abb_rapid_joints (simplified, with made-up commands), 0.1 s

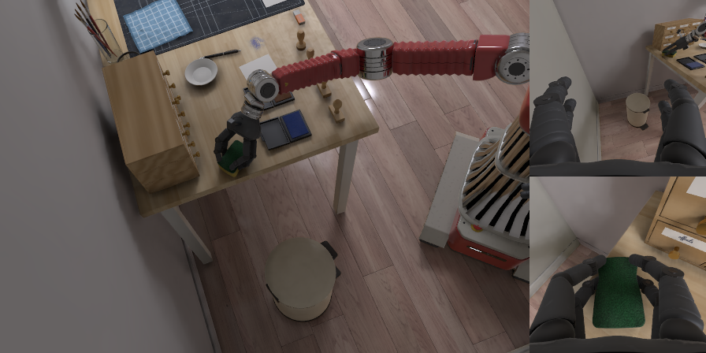R joints 35 74 6 48 -92 57 -126, 542 -862 798, 75 -16 -64, -22 -98 -1, 31, tips 18 -24 147, 18 24 147, -18 28 148, -18 -29 148. L joints 57 -13 -26 130 28 -97 87, 502 -110 1013, 55 -78 -28, -83 -54 -14, 126, tips 18 74 147, 18 -74 147, -18 -74 147, -18 74 147. Torso joints 226. Camera 999 -417 1945, -35 -26 -90, -42 90 -9
T_ROB_R: MoveAbsJ [34.7,74.3,5.7,47.7,-92.0,56.5,-126.1], v10, fine, tool0;
T_ROB_R: g_MoveTo 31.3;
T_ROB_R: Set_thumb [18.4,-23.5,146.6];
T_ROB_R: Set_index [18.4,23.8,146.8];
T_ROB_R: Set_middle [-18.4,28.0,148.1];
T_ROB_R: Set_ring [-18.4,-28.6,148.1];
T_ROB_L: MoveAbsJ [57.0,-13.4,-26.0,130.0,28.3,-96.9,86.7], v10, fine, tool0;
T_ROB_L: g_MoveTo 126.1;
T_ROB_L: Set_thumb [18.4,74.0,146.6];
T_ROB_L: Set_index [18.4,-74.0,146.6];
T_ROB_L: Set_middle [-18.4,-74.0,146.6];
T_ROB_L: Set_ring [-18.4,74.1,146.5];
Set_torso [226.5];

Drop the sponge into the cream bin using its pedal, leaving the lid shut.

T_ROB_R: MoveAbsJ [27.7,76.2,12.1,53.3,-92.8,58.3,-121.8], v300, fine, tool0;
T_ROB_R: g_MoveTo 31.9;
T_ROB_R: Set_thumb [18.4,-23.7,146.7];
T_ROB_R: Set_index [18.4,24.2,146.9];
T_ROB_R: Set_middle [-18.4,16.0,145.1];
T_ROB_R: Set_ring [-18.4,-16.6,145.1];
T_ROB_L: MoveAbsJ [57.2,-13.5,-25.9,130.0,28.3,-97.0,86.7], v10, fine, tool0;
T_ROB_L: Set_index [18.4,-74.1,146.5];
T_ROB_L: Set_middle [-18.4,-74.1,146.5];
